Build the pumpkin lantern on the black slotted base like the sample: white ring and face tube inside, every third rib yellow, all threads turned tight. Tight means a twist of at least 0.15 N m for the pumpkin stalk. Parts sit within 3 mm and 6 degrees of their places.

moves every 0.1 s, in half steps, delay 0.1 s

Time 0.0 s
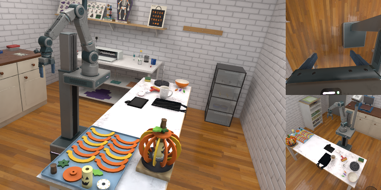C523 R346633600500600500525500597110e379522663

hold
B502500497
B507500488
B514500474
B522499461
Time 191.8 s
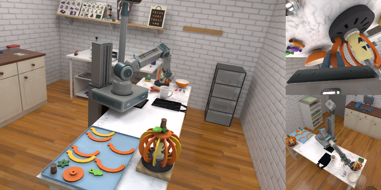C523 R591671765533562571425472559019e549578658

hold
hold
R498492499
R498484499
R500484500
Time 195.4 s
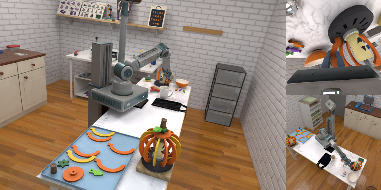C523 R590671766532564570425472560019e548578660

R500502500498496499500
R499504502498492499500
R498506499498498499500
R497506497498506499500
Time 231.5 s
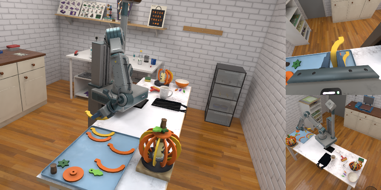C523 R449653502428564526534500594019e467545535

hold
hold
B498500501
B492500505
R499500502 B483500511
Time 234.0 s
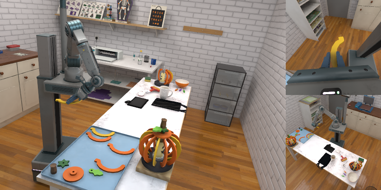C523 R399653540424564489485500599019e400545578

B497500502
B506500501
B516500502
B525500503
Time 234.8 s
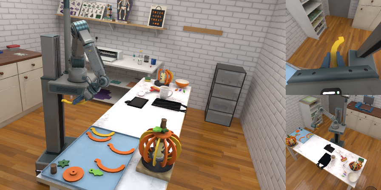C523 R412653540425565488484500599019e412545578

B561500505
B564500504
B567500504
B569501504
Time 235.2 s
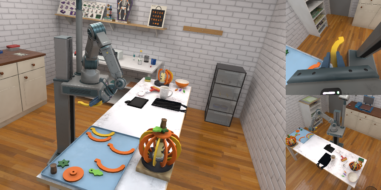C523 R439653539425564487483500599019e438545577

B570501504
B570501503
B568500501
B565500502
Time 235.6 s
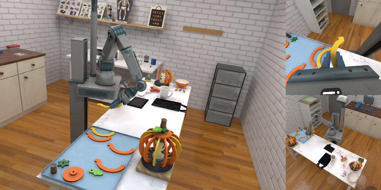C523 R470653538425564486482500598019e470545576

B561500502
B556500503
B549500502
B542500502
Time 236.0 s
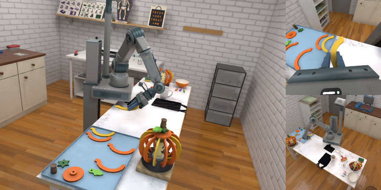C523 R498653537425564486482500598019e497545576

B535500502
B526500501
B517500501
B508500500
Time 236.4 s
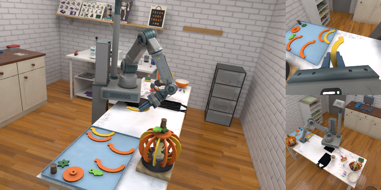C523 R514653537425564486481500598019e513545575

hold
hold
hold
hold
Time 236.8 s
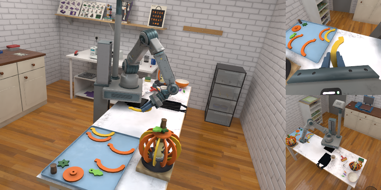C523 R516653537425564486481500598019e515545575

R514494525 B500500500
R527488551501500498500
R541482576500502494500
R550482589501502488500
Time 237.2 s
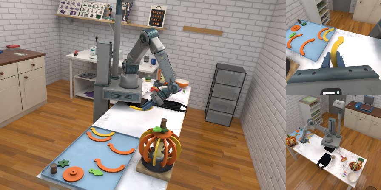C523 R519652542425565485481500598019e516543578

R554480594502504484500e500466544
R556480597502504480500e494464544
R556482597502506478500e492462550
R556482597503506476500e493464554
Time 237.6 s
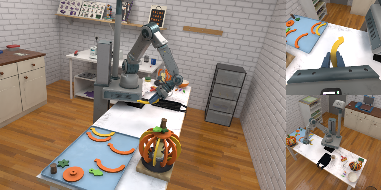C523 R530647562433573487483502598019e517536588

R556482597503506476500e491466554
R556480597503504476500e489468553
R557482599503504476500e489470555
R557482599501506473500e489472555
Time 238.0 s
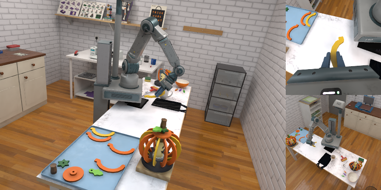C523 R541643583446584490487503599019e515528599

R555480599501506473500
R553480598503506476500
R555482601503504476500
R553482600503504476500
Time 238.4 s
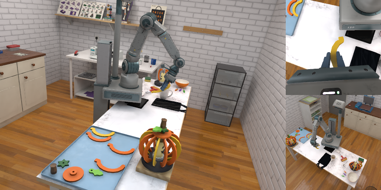C523 R553639605462592492491505600019e513522612

R550482603503504474500
R548484603503504474500
R545484604503506476500
R543484606503506476500
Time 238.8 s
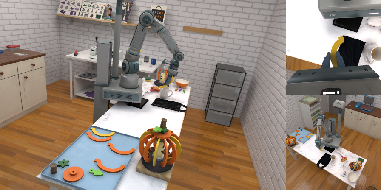C523 R563636627479598494495505600019e510519623

R539486606503504474500
R534490607503504474500
R529492610503504476500e497498524
R525496609503504476500e505500518
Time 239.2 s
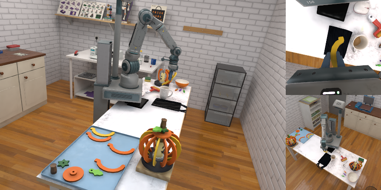C523 R571633650497600496499504600019e508517632

R519500609503506476500e511502520
R514502612501506475500e519504520
R508506610501504475500e527506522
R504510609503504474500
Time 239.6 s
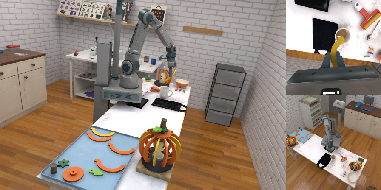C523 R575632673514599496504503600019e511518637

R499514608503504474500
R494518609503506476500
R490524607503506476500
R489530605503504476500
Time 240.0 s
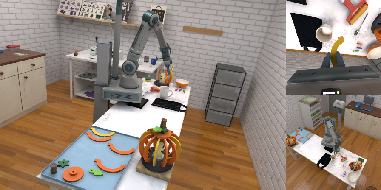C523 R574636697532595497507501600019e519520645

R483532603503504474500
R482534601501506473500e550540587
R480536600501506475500e549548593
R480538600502504478500e539554598
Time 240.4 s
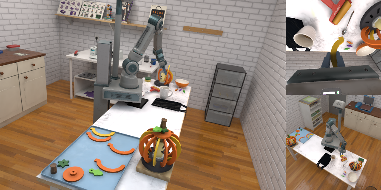C523 R571643719549587496510498599019e530527662

R479538598504504480500
R479540596503502482500
R486544587501502488500
R493546577500502492500
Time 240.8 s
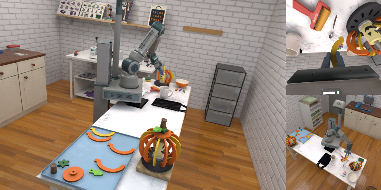C523 R566651740561579496513495599019e536540683

R506544552
R515536529
R512518510
R504506501
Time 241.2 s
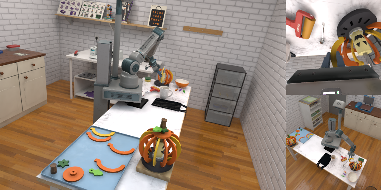C523 R567661753564577495514495599019e539551696

hold
hold
hold
R500498500
hold
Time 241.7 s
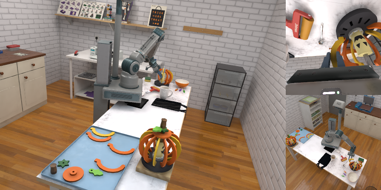C523 R567662753564577495514495599019e539552696

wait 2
R500502500
R501504504
R502506507500498500500
R505506505
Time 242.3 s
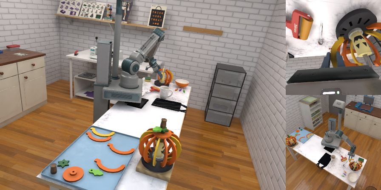C523 R567662754564577496513495599019e539552696

R503508505
R503508505
R502506507
R502506507
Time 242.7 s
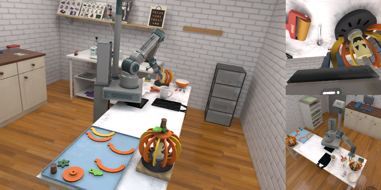C523 R568664755564577496513495599019e540554697

R503508505
R501508502
R500508500500498500500
R498510499
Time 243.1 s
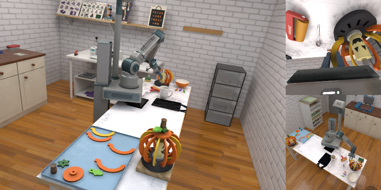C523 R569665756564577496513495599019e540555699

R498510499
R500510500
R500510500e508510500
R500508500
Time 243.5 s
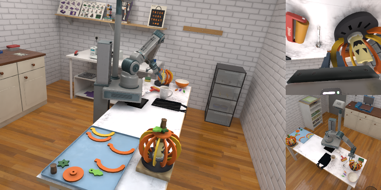C523 R569668756564577496512495599019e541556699

R500508500
R500510500
R500510500
R500510500
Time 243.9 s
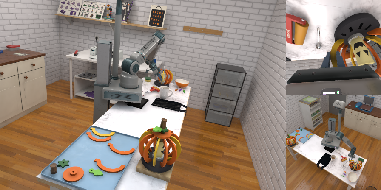C523 R569670756564577496512495599019e542558700

hold
R500500500500500500500
hold
hold
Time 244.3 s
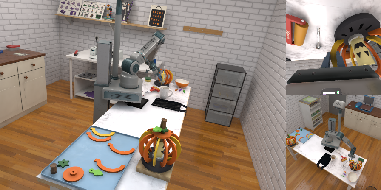C523 R569670756564577496512495599019e542559700

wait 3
R500500500500500500514
hold
hold
R500500500
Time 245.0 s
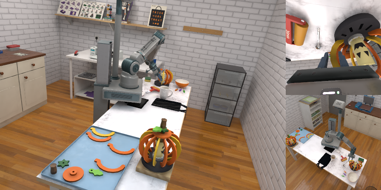C523 R569670756564577496512495599033e542559700

hold
R487496496
R467490491
R461480470
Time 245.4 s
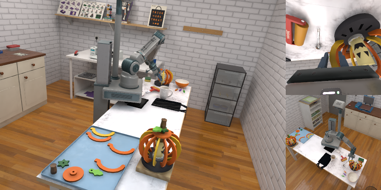C523 R568670756564577496512495599033e541558700

R464474442
R482468418496502501500
R500464402493504502500
R519464395491504504500
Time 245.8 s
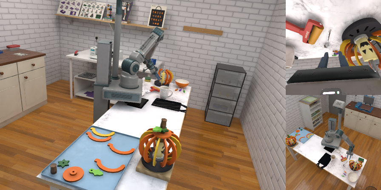C523 R561664744564577496512496599033e537549695

R534466393489504503500e502450428
R546470397486506504500
R553472401486508506500
R553476401485508508500
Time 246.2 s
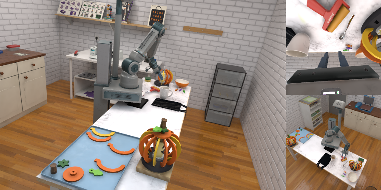C523 R567657722562577488515504599033e537539680

R553480399485506510500
R554484397485506510500
R552488396487508511500
R546492395487508511500
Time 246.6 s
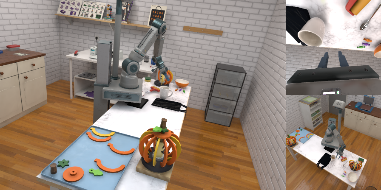C523 R579653700556580476519515597033e536532667

R542494394489506511500
R539496392489506511500e504490447
R533498391490506514500
R526500387490506514500
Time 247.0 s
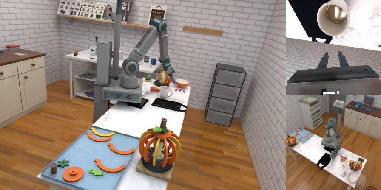C523 R589651678548581467522526594033e537529656

R519502387492506514500
R511504387492508514500
R507506386494508515500
R499506385496506515500
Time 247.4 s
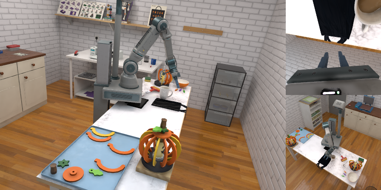C523 R594652653537584459523534591033e537528646

R491508383495506517500
R484508385495506517500
R480510388498506516500e497500451
R471510390500506516500
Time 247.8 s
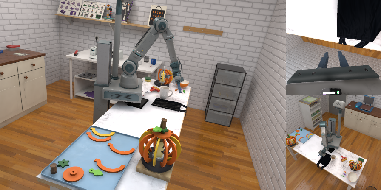C523 R593654628524586455523540589033e536528637

R464510392500506516500
R457510394500508516500
R450510397501508517500
R446512397504506516500
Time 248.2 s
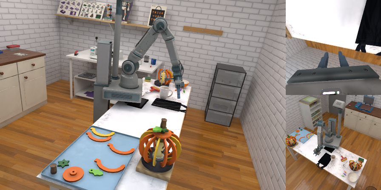C523 R585656605511588454522543588033e535528627

R443512401506506516500
R439512406506506516500
R437512407506506516500e482508447
R432512408506506514500e478508444
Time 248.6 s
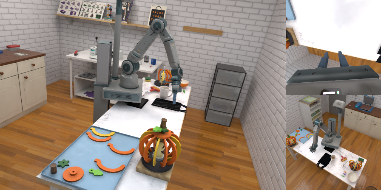C523 R573659583498590457521542588033e532528617

R430512410508508515500
R427510413508506515500
R426512415511506513500
R424512416511506511500
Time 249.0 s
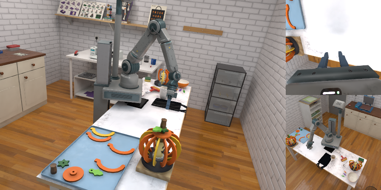C523 R559661564486592463520539590033e527530605

R423512418511506511500
R423512420511506511500
R420512421514506510500e458522436
R420512421514506508500e451526436
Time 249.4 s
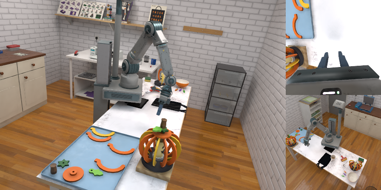C523 R542664546477593472522533592033e521534593

R418514423514506508500
R421514426515506506500
R422512424515506506500
R420512421515506504500
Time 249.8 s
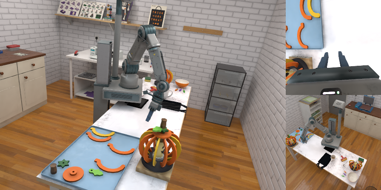C523 R525667529470594484524523594033e510540579

R422514424515506504500
R424514423516506502500
R427516421516506502500e449558444
R430518418515506500500e451566445
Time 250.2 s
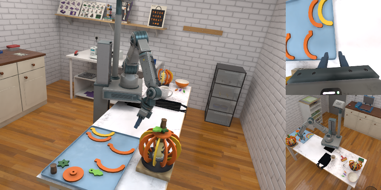C523 R508670512467594497528512595033e500550567

R433520415513506499500e461574447
R442522411510504501500e470586450
R451526407506502500500
R465532411504502499500
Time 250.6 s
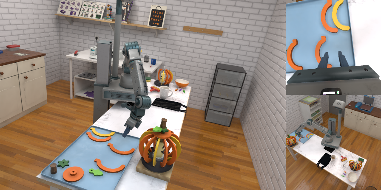C523 R494674493467594509532502595033e491567555

R476534423
R488536447500500500500
R497536474
R500526492
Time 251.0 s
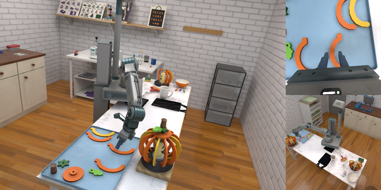C523 R488682477468594512533499594033e491588547

hold
hold
hold
hold
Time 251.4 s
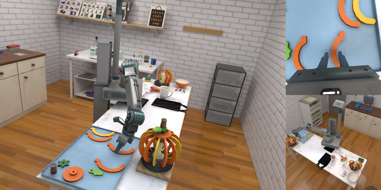C523 R488685476468594512533500594033e491591547

R502502501
R502506501
R502510501
R502510501
R502510501
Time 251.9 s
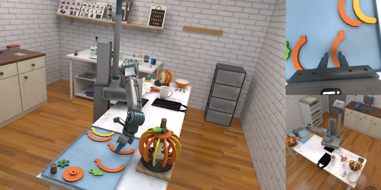C523 R489686476468594511533500594033e491592546

R502510501500502500500
R500510500
R500510500
R500508500
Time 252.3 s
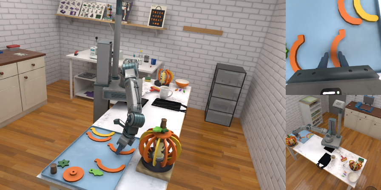C523 R489689476468594512534500594033e492594546

R499510502
R499510502
R500500500
hold
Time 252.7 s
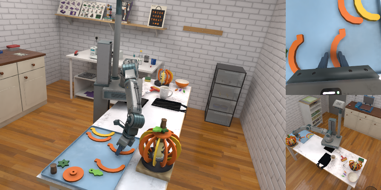C523 R489690476468594512534500594033e492594546

hold
hold
hold
hold
R499498502
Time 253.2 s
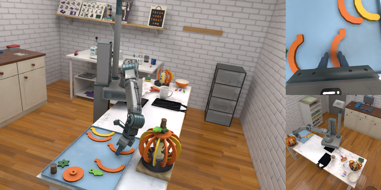C523 R489690476468594512534500594033e492594546

R499496502500500500467
hold
hold
hold
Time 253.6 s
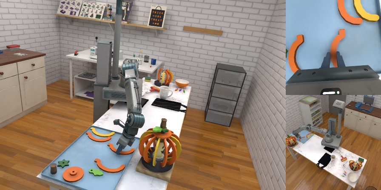C523 R489689476468594512534500594019e492594546

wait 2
R500478500
R501458504
R504454524
R508464546498502499500
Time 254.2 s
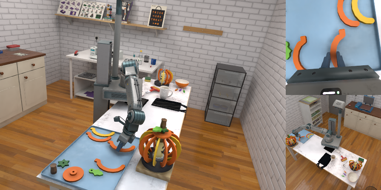C523 R489684477468594512534500594019e491590547

R515466571498504499500
R524464590498504499500
R535464595496504501500
R544464594e516414548
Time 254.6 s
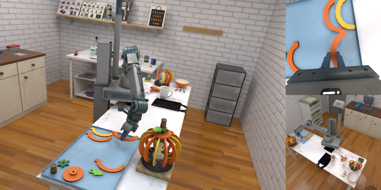C523 R493676493468594510536502593019e491570554

R551468593498504501500e520426547
R551474593497504503500e528434547
R552480596496504505500e536444548
R553482594496504505500e539450546
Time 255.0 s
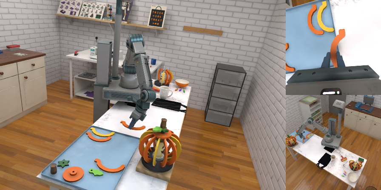C523 R503670513467594508538506592019e496553564

R553486594496504505500e539458544
R553490594496504505500
R552496596496502505500
R552496596496502505500
